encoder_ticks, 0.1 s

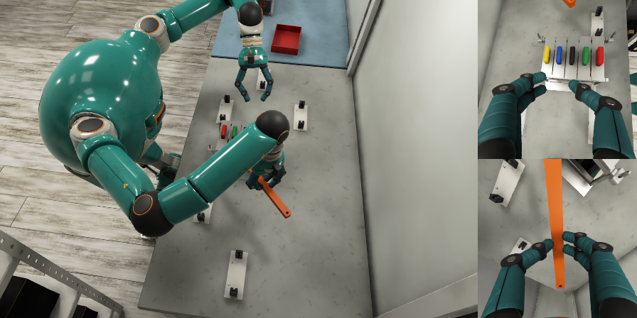R joints 120 71 -65 90 102 -105 7, 548 -240 173, 0 0 -100, 74 67 0, 11, tips 0 -14 144, 12 15 146, -12 15 146. L joints 114 74 -55 117 -73 68 -104, 480 50 204, 18 -57 -80, -98 -9 -16, 34, tips 0 26 146, 12 -25 146, -12 -25 147. Torso joints 350. Base. Camera 552 -678 921, -9 56 -83, 99 17 0
3408,2861,1312,3076,3208,849,2125,11,0,-14,144,12,15,146,-12,15,146,3347,2885,1421,3380,1219,2818,859,34,0,26,146,12,-25,146,-12,-25,147,350,0,0,2048

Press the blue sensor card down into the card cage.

3416,2842,1326,3098,3220,834,2070,1,0,15,127,12,-12,134,-12,-10,134,3279,2972,1468,3439,1251,2743,818,34,0,26,146,12,-25,146,-12,-25,147,350,0,0,2048
